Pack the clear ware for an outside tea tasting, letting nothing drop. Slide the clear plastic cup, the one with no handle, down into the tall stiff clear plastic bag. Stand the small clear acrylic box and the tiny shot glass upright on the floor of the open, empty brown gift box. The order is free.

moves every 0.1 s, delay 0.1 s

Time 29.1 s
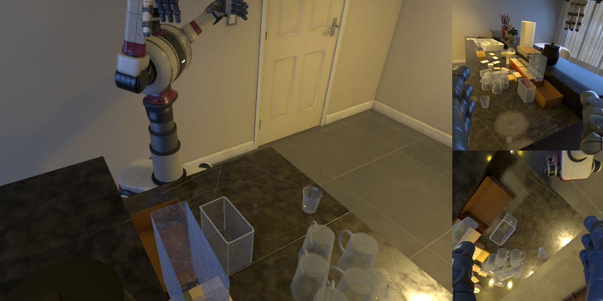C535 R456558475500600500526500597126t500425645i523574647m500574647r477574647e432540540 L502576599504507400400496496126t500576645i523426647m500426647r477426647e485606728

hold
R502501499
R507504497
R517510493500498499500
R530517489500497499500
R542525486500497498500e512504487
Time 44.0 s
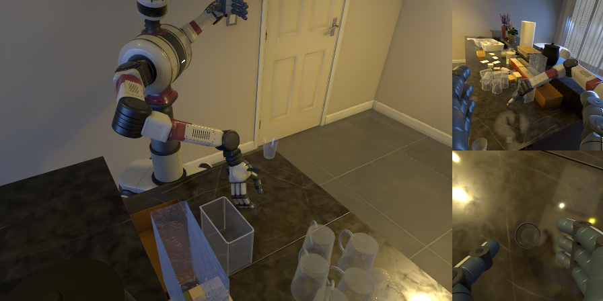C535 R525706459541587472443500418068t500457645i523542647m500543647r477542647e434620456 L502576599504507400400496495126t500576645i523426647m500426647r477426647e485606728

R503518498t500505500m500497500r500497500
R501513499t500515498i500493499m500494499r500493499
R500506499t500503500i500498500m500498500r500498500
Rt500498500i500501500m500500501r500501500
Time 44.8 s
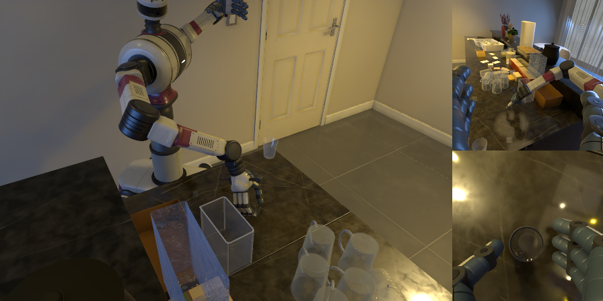C535 R526713458541587472443500418058t500462645i523537646m500537647r477538646e436622457 L502576599504507400400496496126t500576645i523426647m500426647r477426647e485606728

Rm500488500r500488500
Rt500512500i500488500m500488500r500488500
Rt500512500i500488500m500488500r500488500
Rt500512500i500488500m500489500r500488500
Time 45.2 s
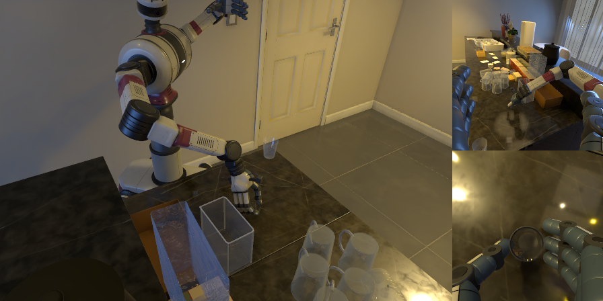C535 R526713458541587472443500418032t500474645i523523647m500524647r477523647e436622457 L502576599504507400400496496126t500576645i523426647m500426647r477426647e485606728

Rt500501499i500501500m500499499r500501500
Rt500504498i500503499m500497498r500503499
Rt500507496i500502499m500494497r500503499
Rm500494498r500500499
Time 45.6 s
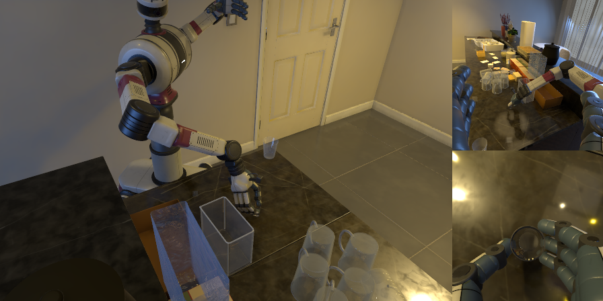C535 R526713458541587472443500418031t500477644i523521646m500525647r477521646e436622457 L502576599504507400400496496126t500576645i523426647m500426647r477426647e485606728

Rt500509497i500496499m500491498r500496499
Rt500508498
Rm500489497
hold
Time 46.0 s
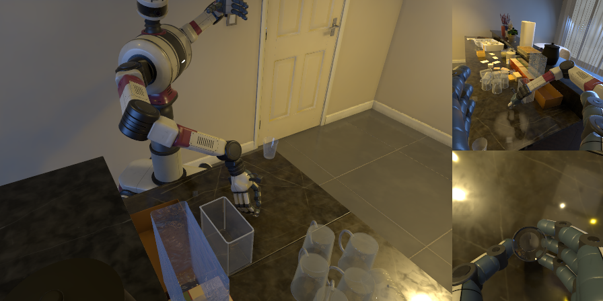C535 R526713458541587472443500418030t500477644i523520646m500525647r477518645e436622457 L502576599504507400400496496126t500576645i523426647m500426647r477426647e485606728

hold
R499491499500501500500
R497481497
R495470495500502500500
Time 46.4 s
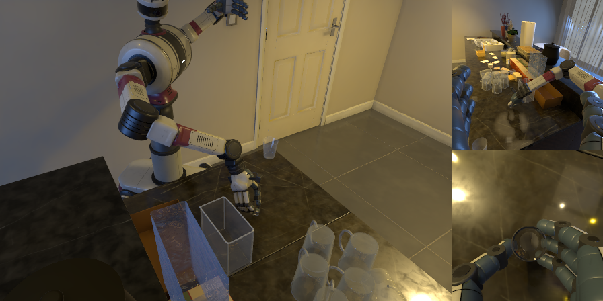C535 R526710458541587471442500418030t500477644i523520646m500525647r477518645e435621456 L502576599504507400400496496126t500576645i523426647m500426647r477426647e485606728

R494460493500504500500
R492451491500505500500
R490445489500505501500e477489496
R486444485500506501500
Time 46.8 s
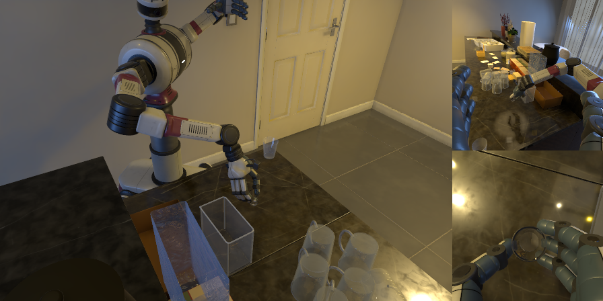C535 R522690454539587469437500422030t500477644i523520646m500525647r477518645e426616455 L502577599504507400400496496126t500576645i523426647m500426647r477426647e485606728

R482447481500507501500
R475454474499508500500
R469464467499510500500
R463476461500512501500
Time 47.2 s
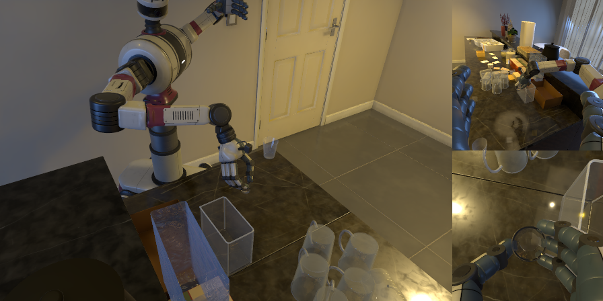C535 R512671444536586464429500430030t500477644i523520646m500525647r477518645e413615453 L502576599504507400400496496126t500576645i523426647m500426647r477426647e485606728

R460486458500512501500
R458494457500512500500
R457497456500512500500
R457498456499512501500
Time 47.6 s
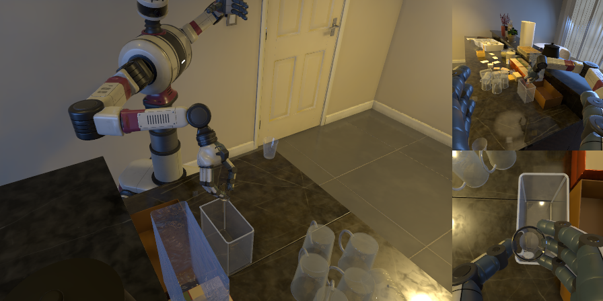C535 R494667426529587459418501443030t500477644i523520646m500525647r477518645e398622454 L502576599504507400400496496126t500576645i523426647m500426647r477426647e485606728

R458498457499512501500
R458498457499512500500
R458499457500512500500
R460506458500511501500
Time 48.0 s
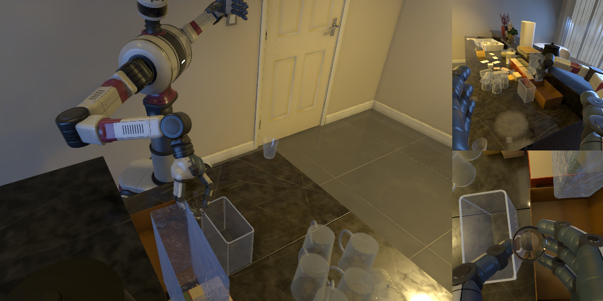C535 R476666408522587455409501458030t500477644i523520646m500525647r477518645e388629456 L502576599504507400400496496126t500576645i523426647m500426647r477426647e485606728

R465515462499509501500
R474528470499507500500e488505504
R483538479499505500500
R491543488
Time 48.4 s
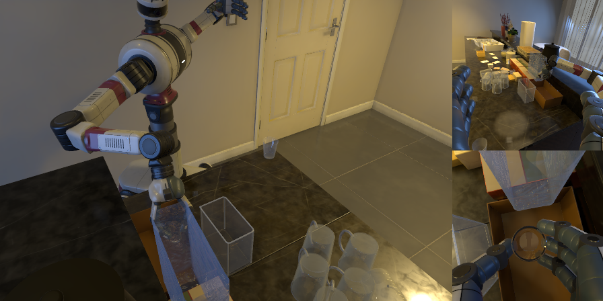C535 R464677395516587453405500467030t500477644i523520646m500525647r477518645e383632458 L502576599504507400400496496126t500576645i523426647m500426647r477426647e485606728

R497544493
R499545495
R499544495
R498543496
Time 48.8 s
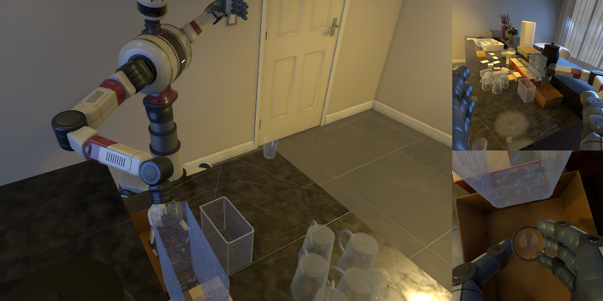C535 R462696392516587452405500468030t500477644i523520646m500525647r477518645e385631457 L502576599504507400400496496126t500576645i523426647m500426647r477426647e485606728

R499540496
R499532497
R500523499
R500515500
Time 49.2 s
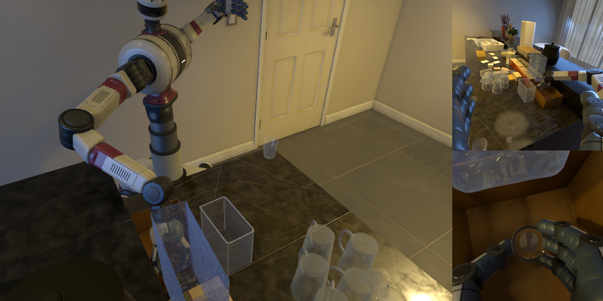C535 R462710390516587452405500468030t500477644i523520646m500525647r477518645e389630456 L502576599504507400400496495126t500576645i523426647m500426647r477426647e485606728

R500509500
hold
hold
hold
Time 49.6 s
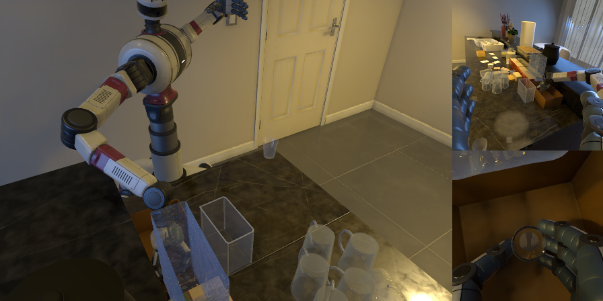C535 R462712390516586452405500468030t500477644i523520646m500525647r477518645e390629456 L502576599504507400400496496126t500576645i523426647m500426647r477426647e485606728

Rt500504499i500499500m500494499
R500499501t500501500i500499500m500499500
Rt500498500i500502500m500502500r500502500
R500498501t500497500i500503500m500503500r500503500
R499491502t500496500i500504500m500504500r500505500
R499482505t500492500i500509500m500507500r500510501
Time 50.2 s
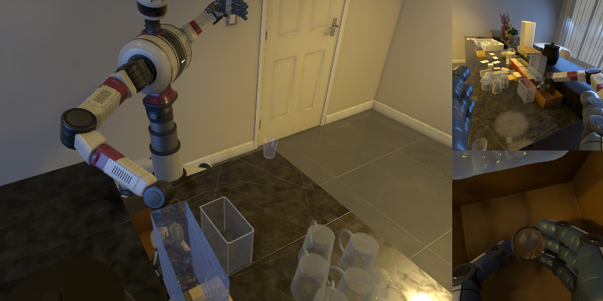C535 R462711391516586452405500468035t500475645i523522646m500528647r477520645e389630456 L502576599504507400400496496126t500576645i523426647m500426647r477426647e485606728

R499472509t500484500i500517500m500514499r500519501
R499463511t500477500i500523500m500521499r500524501
R498458511t500474500i500527500m500525499r500528500
R498456512t500472500i500526500m500525500r500529500
